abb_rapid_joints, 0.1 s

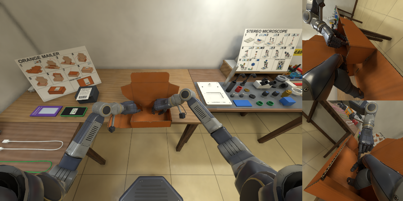R joints 32 45 -61 75 80 -70 -71, 517 -38 782, 15 20 -97, -2 98 20, 10, tips 15 29 125, 16 65 125, 6 43 75, -10 40 66, -22 39 60. L joints 53 31 -69 96 50 -61 -76, 535 127 786, 58 7 -81, -12 99 0, 68, tips 15 11 123, 16 -100 125, 6 -43 74, -10 -40 66, -22 -39 59. Torso joints 502. Base. Head 0 48. Camera 107 0 1361, 67 0 -74, 0 -100 0
T_ROB_R: MoveAbsJ [31.8,45.0,-60.9,74.7,79.7,-70.4,-71.0], vmax, fine, tool0;
T_ROB_R: g_MoveTo 10.0;
T_ROB_R: Set_thumb [14.9,29.0,124.6];
T_ROB_R: Set_index [15.6,64.7,125.4];
T_ROB_R: Set_middle [6.1,43.5,74.6];
T_ROB_R: Set_ring [-10.3,40.5,66.3];
T_ROB_R: Set_little [-21.7,39.0,59.9];
T_ROB_L: MoveAbsJ [52.9,31.2,-68.5,96.2,50.5,-60.9,-76.1], vmax, fine, tool0;
T_ROB_L: g_MoveTo 67.9;
T_ROB_L: Set_thumb [15.4,11.3,123.1];
T_ROB_L: Set_index [16.0,-99.8,125.3];
T_ROB_L: Set_middle [6.2,-43.3,74.3];
T_ROB_L: Set_ring [-9.8,-40.1,65.8];
T_ROB_L: Set_little [-21.5,-39.3,59.1];
Set_torso [501.5];
Set_base [0.0,0.0,0.0];
Set_head [-0.1,48.0];

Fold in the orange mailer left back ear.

T_ROB_R: MoveAbsJ [31.4,44.0,-61.0,72.5,80.2,-69.8,-73.2], vmax, fine, tool0;
T_ROB_R: g_MoveTo 25.0;
T_ROB_R: Set_thumb [17.3,13.8,126.1];
T_ROB_R: Set_index [15.4,65.0,125.5];
T_ROB_R: Set_middle [6.0,43.4,75.1];
T_ROB_R: Set_ring [-10.3,40.6,66.6];
T_ROB_R: Set_little [-21.5,39.1,60.0];
T_ROB_L: MoveAbsJ [49.2,33.0,-67.5,92.8,51.2,-57.0,-77.1], vmax, fine, tool0;
T_ROB_L: g_MoveTo 67.1;
T_ROB_L: Set_thumb [15.4,11.4,123.0];
T_ROB_L: Set_index [16.0,-97.8,125.9];
T_ROB_L: Set_middle [6.2,-43.4,73.9];
T_ROB_L: Set_ring [-9.8,-40.1,65.9];
T_ROB_L: Set_little [-21.3,-39.3,59.1];
Set_torso [500.1];
Set_head [0.1,48.1];
